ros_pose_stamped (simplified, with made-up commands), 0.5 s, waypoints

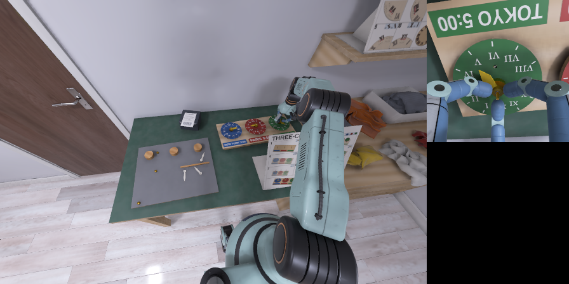R 604 -300 59, 0 1 -100, 54 84 1, 17, tips 0 -17 132, 15 8 132, -14 8 132. Base. Head -7 56. Camera 40 201 733, 56 -7 -83, -13 -99 0
pose: {position: {x: 0.6043, y: -0.2996, z: 0.0592}, orientation: {x: 0.280, y: 0.960, z: 0.003, w: 0.001}}
gripper: {position: 0.0175}
thumb: {thumb_x: 0.0000, thumb_y: -0.0170, thumb_z: 0.1323}
index: {index_x: 0.0146, index_y: 0.0082, index_z: 0.1319}
middle: {middle_x: -0.0142, middle_y: 0.0082, middle_z: 0.1318}
base: {forward: 0.0000, left: 0.0000, turn_left: 0.000}
head: {pan: -0.128, tilt: 0.973}

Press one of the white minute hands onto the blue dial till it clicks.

pose: {position: {x: 0.5980, y: -0.2876, z: 0.0786}, orientation: {x: 0.301, y: 0.954, z: 0.003, w: 0.001}}
gripper: {position: 0.0186}
thumb: {thumb_x: 0.0000, thumb_y: -0.0177, thumb_z: 0.1328}
index: {index_x: 0.0149, index_y: 0.0087, index_z: 0.1329}
middle: {middle_x: -0.0149, middle_y: 0.0086, middle_z: 0.1328}
base: {forward: 0.0001, left: 0.0000, turn_left: 0.000}
